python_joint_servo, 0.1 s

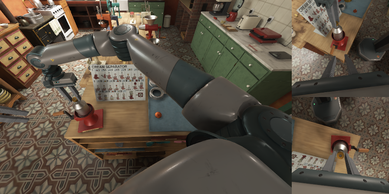R joints 94 -2 -102 65 -82 80 89, 668 100 1105, 0 0 -100, 39 92 0, 37. L joints 101 56 -113 88 -55 61 114, 649 316 1131, 4 -50 -86, -100 -8 0, 36. Torso joints 881. Base. Head -32 50. Camera 123 -37 1601, 54 -34 -77, -53 -85 0
right.servo_j([1.637, -0.031, -1.781, 1.141, -1.426, 1.399, 1.549])
right.gripper.move(0.037)
left.servo_j([1.764, 0.979, -1.974, 1.536, -0.964, 1.067, 1.994])
left.gripper.move(0.036)
torso.move(0.881)
base.move(0.000, 0.000, 0.000)
head.move(-0.554, 0.881)

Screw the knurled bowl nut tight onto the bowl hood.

right.servo_j([1.623, -0.030, -1.757, 1.139, -1.447, 1.418, 0.957])
head.move(-0.553, 0.880)
